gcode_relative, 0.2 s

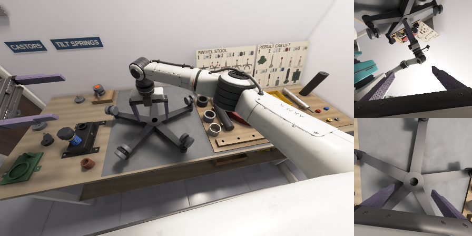R 549 22 100, 0 0 -100, -8 -100 0, 128. L 494 285 331, 0 -100 0, 95 0 31, 128. Base. Head -12 50. Camera 145 -16 560, 63 -13 -77, -21 -98 0

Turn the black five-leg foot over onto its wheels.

T1 G91 G1 X0.8 Y0.2 Z-14.5
